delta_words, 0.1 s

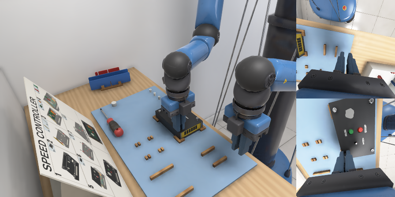R 50 507 550, 0 100 0, 87 0 50, 7. L 198 471 410, 0 100 0, 51 0 -86, 12. Camera 566, -6 57 82, 99 10 0

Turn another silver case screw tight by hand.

R right 0 cw 27 close 3 L right 0
